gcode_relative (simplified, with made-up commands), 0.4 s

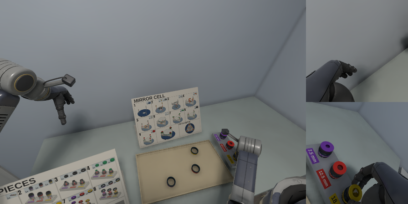R 370 -544 66, 1 -2 -100, 39 -92 2, 28, tips 14 26 124, 25 68 125, 5 69 124, -10 43 56, -22 42 51. L 567 212 364, 0 0 -100, -100 0 0, 96, tips 15 12 123, 21 -106 124, 4 -106 125, -13 -107 122, -28 -104 102. Base. Camera 116 -18 717, 76 -19 -63, -24 -97 0

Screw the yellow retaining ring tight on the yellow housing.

T1 G91 G1 X0.0 Y0.0 Z0.0 A0.1 B0.1 C-11.3 S12.5
